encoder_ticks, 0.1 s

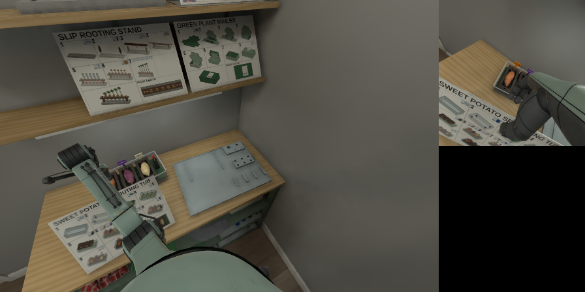R joints -33 38 87 -2 -106 20, 597 368 291, -33 0 -94, 92 24 -32, 60, tips 19 17 149, 31 96 150, 8 96 150, -14 49 79. Torso joints 826. Base. Camera 108 -22 948, 68 -19 -71, -27 -96 0
1667,2477,3040,2020,840,2278,60,19,17,149,31,96,150,8,96,150,-14,49,79,826,0,0,2048

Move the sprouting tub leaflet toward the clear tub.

1662,2453,3102,2012,831,2278,60,19,17,149,31,96,150,8,96,150,-14,49,79,826,0,0,2048
